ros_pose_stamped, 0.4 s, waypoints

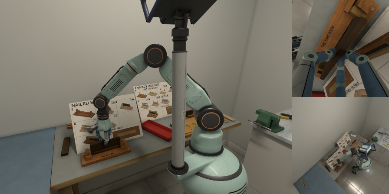R 283 442 84, 3 2 -100, 100 2 3, 5, tips 0 -18 147, 4 4 147, -6 4 145. Base. Camera -492 566 634, 84 -41 -35, -44 -90 0
pose: {position: {x: 0.2835, y: 0.4418, z: 0.0845}, orientation: {x: 0.699, y: 0.715, z: 0.019, w: 0.002}}
gripper: {position: 0.0049}
thumb: {thumb_x: 0.0000, thumb_y: -0.0175, thumb_z: 0.1466}
index: {index_x: 0.0045, index_y: 0.0045, index_z: 0.1465}
middle: {middle_x: -0.0061, middle_y: 0.0044, middle_z: 0.1452}
base: {forward: 0.0000, left: 0.0000, turn_left: 0.000}

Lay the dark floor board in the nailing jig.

pose: {position: {x: 0.2836, y: 0.4433, z: 0.0694}, orientation: {x: 0.699, y: 0.713, z: 0.039, w: 0.032}}
gripper: {position: 0.0062}
thumb: {thumb_x: 0.0000, thumb_y: 0.0008, thumb_z: 0.1372}
index: {index_x: -0.0161, index_y: -0.0090, index_z: 0.1306}
middle: {middle_x: 0.0118, middle_y: -0.0067, middle_z: 0.1314}
base: {forward: 0.0001, left: 0.0000, turn_left: 0.000}
